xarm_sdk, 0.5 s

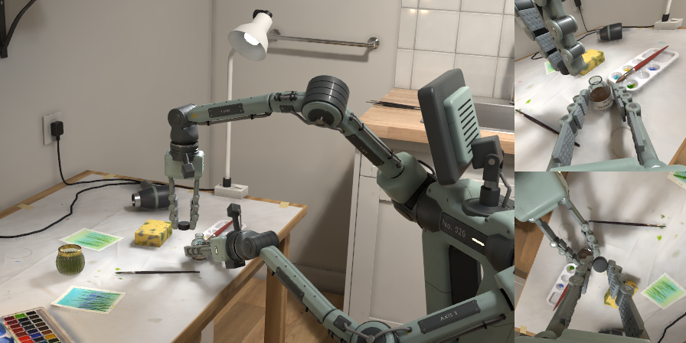R 544 -459 99, 0 0 -100, 90 -43 0, 27. L 506 -447 28, 21 -90 -37, -98 -22 -1, 45. Camera 1092 1135 752, -40 -87 -30, -91 41 3
right.set_servo_cartesian([543.6, -458.8, 98.9, -179.8, 0.0, 64.8])
right.set_gripper_position(197)
left.set_servo_cartesian([505.9, -447.0, 27.9, -179.1, -68.1, -78.1])
left.set_gripper_position(328)

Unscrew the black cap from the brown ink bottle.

right.set_servo_cartesian([592.5, -466.9, 33.9, -179.8, -0.1, 28.2])
right.set_gripper_position(3)
left.set_servo_cartesian([505.3, -445.0, 28.2, -180.4, -68.3, -76.9])
left.set_gripper_position(515)
